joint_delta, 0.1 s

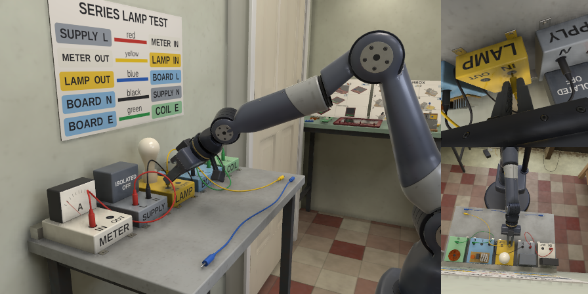R joints -9 32 80 -17 22 22, 686 73 70, 74 0 -67, -1 100 -1, 11. Torso joints 291. Base. Camera 156 805 356, 45 -86 -22, -89 -46 0

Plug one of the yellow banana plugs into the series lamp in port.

R501506504499493502490 B500500500
